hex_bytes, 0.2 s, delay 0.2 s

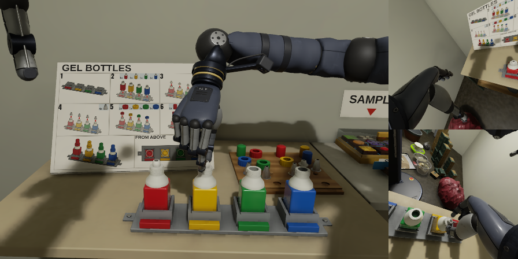R 23 224 506, 0 100 0, -30 0 -96, 14, tips 15 26 124, 15 66 126, 7 44 73, -10 41 64, -22 40 58. L -179 28 284, 0 100 0, 75 0 -66, 96, tips 15 12 123, 21 -106 124, 4 -106 125, -13 -107 122, -28 -104 102. Base. Camera 351, 1 31 95, 100 -2 0

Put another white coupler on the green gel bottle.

8567A674F800800800D9A800800800800800800800800800800800800800800800800800800800800800000800800800800800800800800800800800800800800800800800800
